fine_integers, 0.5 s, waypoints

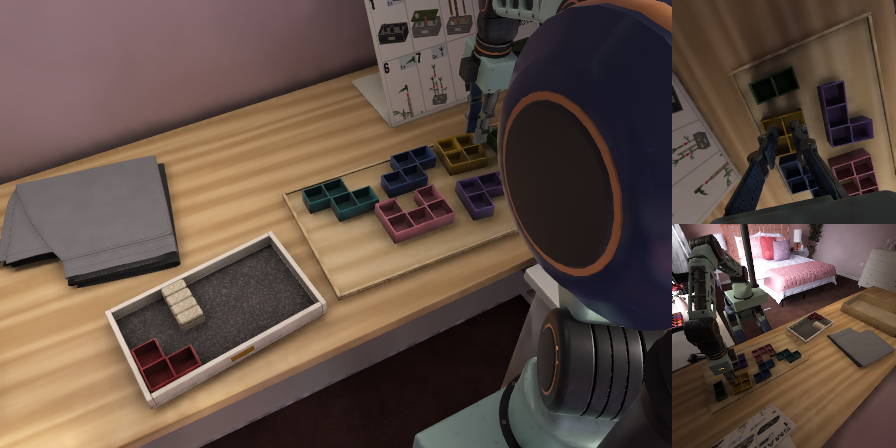R 594 -293 82, 0 0 -100, -99 16 0, 24. Camera -118 366 876, 59 -29 -76, -45 -89 -2
59379,-29271,8244,20373,-23882,15,2396

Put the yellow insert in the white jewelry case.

59636,-28890,4209,20400,-23914,134,2400
